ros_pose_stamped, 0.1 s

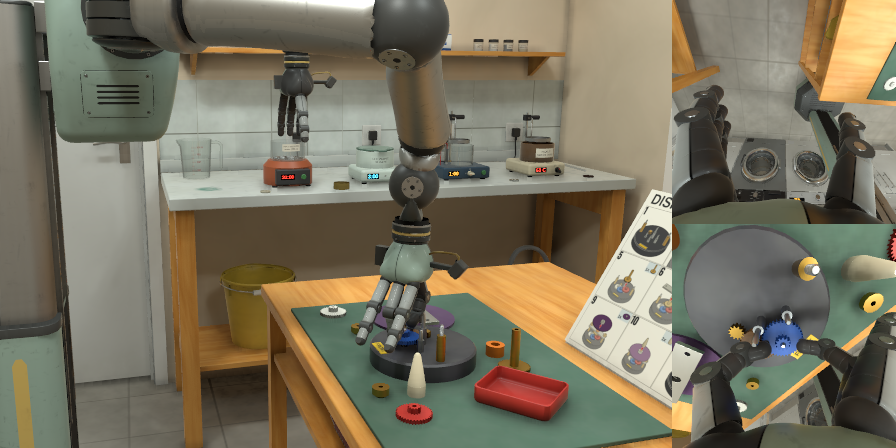R 463 -218 910, -5 -3 -100, -74 -67 6, 26, tips 0 -23 129, 23 101 131, 0 21 131, -23 103 129. L 441 429 1165, 0 0 -100, 0 -100 0, 126, tips 0 76 145, 23 -74 147, 0 -74 147, -23 -74 147. Base. Camera 59 -1200 1320, 28 94 -22, 96 -28 1
right_pose: {position: {x: 0.4626, y: -0.2180, z: 0.9099}, orientation: {x: 0.914, y: -0.404, z: -0.014, w: 0.024}}
right_gripper: {position: 0.0259}
right_thumb: {thumb_x: 0.0000, thumb_y: -0.0227, thumb_z: 0.1287}
right_index: {index_x: 0.0230, index_y: 0.1005, index_z: 0.1311}
right_middle: {middle_x: 0.0000, middle_y: 0.0209, middle_z: 0.1306}
right_ring: {ring_x: -0.0230, ring_y: 0.1026, ring_z: 0.1291}
left_pose: {position: {x: 0.4408, y: 0.4292, z: 1.1653}, orientation: {x: 1.000, y: 0.000, z: -0.001, w: 0.001}}
left_gripper: {position: 0.1261}
left_thumb: {thumb_x: 0.0000, thumb_y: 0.0757, thumb_z: 0.1449}
left_index: {index_x: 0.0230, index_y: -0.0741, index_z: 0.1465}
left_middle: {middle_x: 0.0000, middle_y: -0.0741, middle_z: 0.1465}
left_ring: {ring_x: -0.0230, ring_y: -0.0741, ring_z: 0.1465}
base: {forward: 0.0000, left: 0.0000, turn_left: 0.000}

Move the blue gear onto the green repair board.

right_pose: {position: {x: 0.4625, y: -0.2177, z: 0.9016}, orientation: {x: 0.913, y: -0.406, z: -0.010, w: 0.024}}
right_gripper: {position: 0.0218}
right_thumb: {thumb_x: 0.0000, thumb_y: -0.0197, thumb_z: 0.1287}
right_index: {index_x: 0.0230, index_y: 0.1031, index_z: 0.1285}
right_middle: {middle_x: 0.0000, middle_y: 0.0174, middle_z: 0.1306}
right_ring: {ring_x: -0.0230, ring_y: 0.1025, ring_z: 0.1297}
left_pose: {position: {x: 0.4406, y: 0.4294, z: 1.1652}, orientation: {x: 1.000, y: 0.000, z: 0.000, w: 0.000}}
